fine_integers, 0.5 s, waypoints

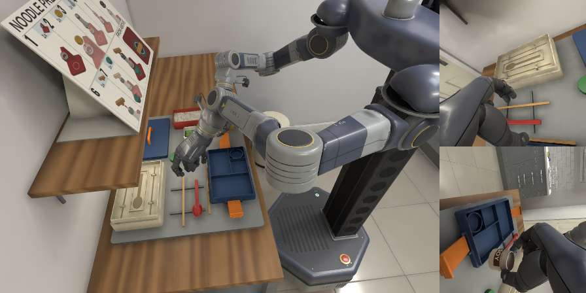R 476 -78 930, 55 21 -81, -36 93 0, 19, tips 15 23 124, 15 70 125, 6 45 63, -10 42 56, -22 41 51. L 567 68 919, 0 0 -100, -91 -42 0, 64, tips 15 -7 125, 23 -85 125, 7 -86 125, -10 -40 66, -22 -39 60. Base. Camera 502 597 1534, -3 -70 -72, -99 10 -5
47606,-7804,93032,-4562,24793,1450,1918,1528,2301,12404,1540,6971,12533,628,4468,6282,-1028,4208,5593,-2182,4137,5070,56724,6769,91900,26440,-16894,-32,6382,1530,-676,12452,2342,-8517,12525,657,-8599,12545,-1010,-4042,6591,-2163,-3908,5971,0,0,0

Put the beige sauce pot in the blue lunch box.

40759,-4495,89157,-6554,24426,2086,401,1623,3615,12103,1698,5584,12214,629,4470,6273,-1026,4367,5520,-2131,4125,5052,56732,6757,91907,26447,-16894,-31,6002,1528,-915,12442,2342,-8413,12524,613,-8440,12521,-1009,-4039,6640,-2063,-3908,5971,-2,-4,1
